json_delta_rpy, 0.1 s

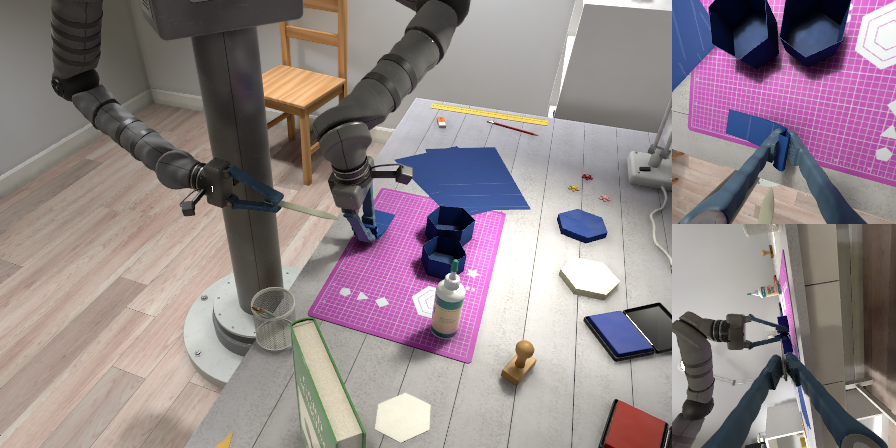R 334 -36 51, 79 61 -8, -7 -5 -100, 4. L 496 90 34, -6 26 -96, 63 -74 -24, 3. Camera 1169 -333 667, -70 37 -61, 47 88 -1

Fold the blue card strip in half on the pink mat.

{"right": {"grip": 0.00}, "left": {"position": {"x": 0.1, "y": -0.3, "z": -0.9}, "rotation": {"roll": -1.3, "pitch": -0.9, "yaw": 0.0}, "grip": 0.05}}
